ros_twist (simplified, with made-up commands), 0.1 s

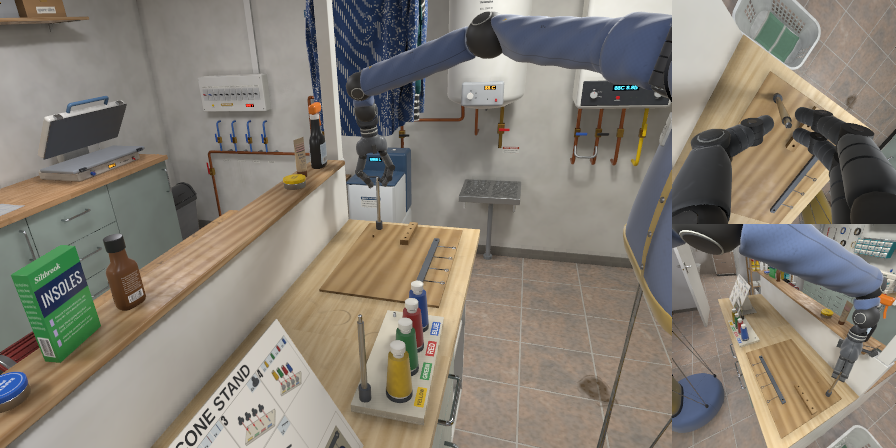R 838 -783 1064, -8 -10 -99, -86 -49 12, 26, tips 0 -25 176, 15 24 178, -15 23 178. Base. Camera 376 784 1600, 35 -85 -39, -94 -35 -7

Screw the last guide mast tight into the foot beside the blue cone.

twist: {linear: {x: -0.008, y: 0.004, z: -0.058}, angular: {x: 0.00, y: 0.00, z: 0.00}}
gripper: {position: 0.018}
thumb: {thumb_x: 0.000, thumb_y: 0.000, thumb_z: 0.000}
index: {index_x: 0.000, index_y: -0.012, index_z: 0.000}
middle: {middle_x: 0.000, middle_y: -0.012, middle_z: 0.000}
cmd_vel: {linear: {x: 0.000, y: 0.000}, angular: {z: 0.00}}
